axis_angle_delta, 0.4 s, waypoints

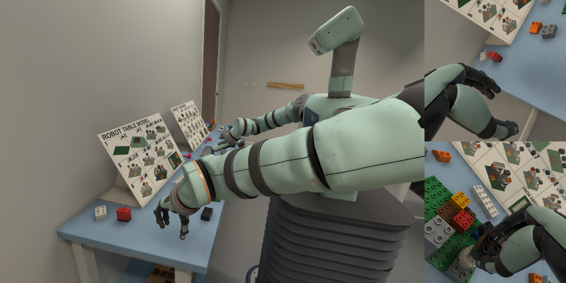R 428 -86 91, 0 1 -100, 100 10 0, 26, tips 12 19 104, 17 57 105, 3 57 105. L 444 372 132, 1 -1 -100, -91 42 -1, 46, tips 13 -10 104, 18 -68 105, 4 -69 105. Base. Camera 291 714 483, 19 -92 -33, -97 -22 5

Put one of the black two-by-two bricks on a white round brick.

right position: 0.1 -0.1 -2.1; rotation: 0.96 -0.14 0.25 2.0; gripper: 1.1; thumb: 0.3 2.9 -1.1; index: 0.0 -2.0 -0.7; middle: 0.0 -1.0 -0.4
left position: 0.0 0.0 0.0; thumb: 0.0 0.0 0.0; index: 0.0 0.0 0.0; middle: 0.0 0.0 0.0
